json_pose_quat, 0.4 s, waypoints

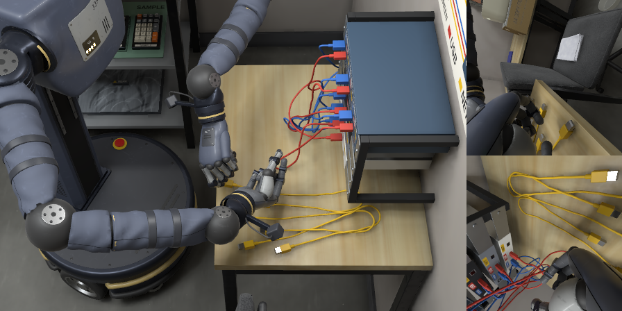R 597 -69 145, -1 97 24, 20 23 -95, 13, tips 15 27 124, 15 67 126, 7 44 74, -10 40 66, -21 39 60. L 485 -92 45, 49 7 -87, -14 99 0, 14, tips 17 -26 106, 17 -68 108, 7 -43 75, -10 -40 66, -21 -39 60. Camera 886 -827 1394, -26 49 -84, 90 43 -3
{"right": {"position": [0.597, -0.069, 0.145], "rotation": [0.782, -0.615, -0.067, -0.075], "gripper": 0.013, "thumb": [0.015, 0.027, 0.124], "index": [0.015, 0.067, 0.126], "middle": [0.007, 0.044, 0.074], "ring": [-0.010, 0.040, 0.066], "little": [-0.021, 0.039, 0.060]}, "left": {"position": [0.485, -0.092, 0.045], "rotation": [0.257, -0.069, 0.964, 0.020], "gripper": 0.014, "thumb": [0.017, -0.026, 0.106], "index": [0.017, -0.068, 0.108], "middle": [0.007, -0.043, 0.075], "ring": [-0.010, -0.040, 0.066], "little": [-0.021, -0.039, 0.060]}}

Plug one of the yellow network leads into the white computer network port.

{"right": {"rotation": [0.782, -0.615, -0.070, -0.071], "gripper": 0.015, "thumb": [0.015, 0.026, 0.125], "index": [0.015, 0.068, 0.126]}, "left": {"position": [0.485, -0.092, 0.041], "rotation": [0.258, -0.070, 0.963, 0.019], "little": [-0.021, -0.039, 0.059]}}
